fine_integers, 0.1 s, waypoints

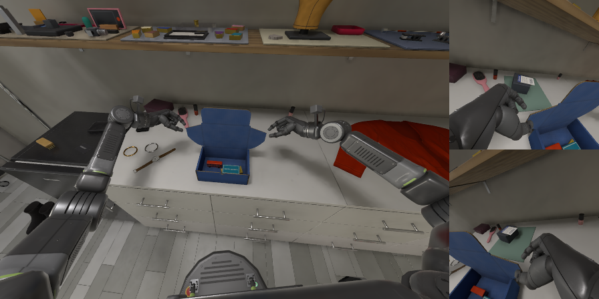R 553 -246 987, 14 79 -60, 98 -17 0, 14, tips 15 26 124, 15 67 126, 7 43 74, -10 40 66, -21 39 60. L 623 140 986, -14 -78 -60, -98 17 0, 14, tips 15 -26 124, 15 -68 125, 6 -44 74, -10 -40 66, -22 -39 59. Base. Head -5 46. Camera 85 -7 1406, 67 -5 -74, -8 -100 0
55331,-24622,98693,-18335,-15398,-9152,1373,1538,2637,12449,1526,6708,12598,664,4313,7416,-975,3987,6589,-2109,3886,5955,62253,14032,98600,14987,-17845,7417,1445,1477,-2644,12440,1518,-6820,12522,630,-4358,7440,-1004,-4008,6633,-2165,-3862,5932,0,0,0,-799,8029

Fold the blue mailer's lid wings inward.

55491,-22628,97193,-18374,-15332,-9048,460,1533,3089,12350,1575,6179,12442,662,4317,7326,-979,3986,6574,-2096,3883,5859,62133,12537,97100,14999,-17733,7465,999,1470,-2945,12376,1512,-6484,12519,621,-4409,7417,-1013,-3959,6595,-2141,-3860,5935,0,0,-10,-970,8019
